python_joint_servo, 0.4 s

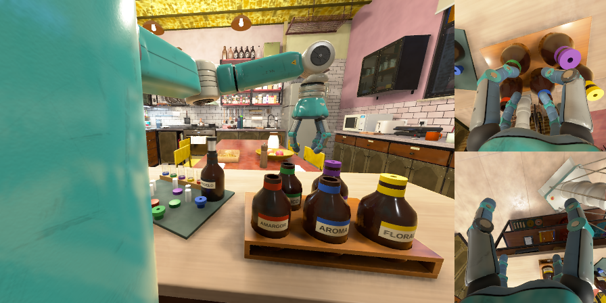R joints 81 87 -49 133 116 -99 -22, 307 -297 304, 0 0 -100, 0 100 0, 126, tips 0 -73 123, 72 0 123, 0 72 123, -72 0 123. L joints 75 61 -57 86 -90 99 33, 521 320 223, 1 0 -100, 99 -13 1, 51, tips 0 32 123, 32 0 123, 0 -32 123, -32 0 123. Torso joints 447. Base. Head 59 12. Camera 125 80 294, 51 84 -20, 86 -52 0
right.servo_j([1.407, 1.517, -0.852, 2.313, 2.033, -1.729, -0.377])
right.gripper.move(0.126)
right.move_thumb(0.000, -0.073, 0.123)
right.move_index(0.072, 0.000, 0.123)
right.move_middle(0.000, 0.072, 0.123)
right.move_ring(-0.072, 0.000, 0.123)
left.servo_j([1.316, 1.066, -0.995, 1.500, -1.573, 1.732, 0.572])
left.gripper.move(0.051)
left.move_thumb(0.000, 0.032, 0.123)
left.move_index(0.032, 0.000, 0.123)
left.move_middle(0.000, -0.032, 0.123)
left.move_ring(-0.032, 0.000, 0.123)
torso.move(0.447)
base.move(0.000, 0.000, 0.000)
head.move(1.028, 0.202)

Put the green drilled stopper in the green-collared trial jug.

right.servo_j([1.407, 1.517, -0.852, 2.314, 2.033, -1.729, -0.376])
left.servo_j([1.133, 1.360, -0.924, 1.863, -1.494, 1.650, 0.627])
left.move_ring(-0.033, 0.000, 0.123)
